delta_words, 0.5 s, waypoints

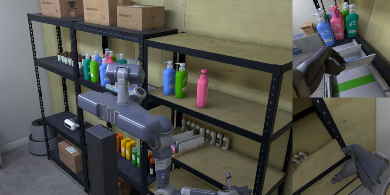R 471 1008 1262, 0 49 87, 100 0 -1, 96, tips 15 -12 123, 21 106 124, 4 106 125, -13 107 122, -28 104 102. L -121 726 2226, 28 89 37, 74 4 -67, 0, tips 15 -39 124, 23 -53 125, 7 -53 124, -10 -43 56, -22 -42 51. Base. Camera 1139, 0 37 93, 100 0 0

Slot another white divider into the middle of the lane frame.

R right 0 tipaway 0 L left 1 down 4 near 3 cw 2t503485494i499509497m499507497r500500500l501501500 B500500500
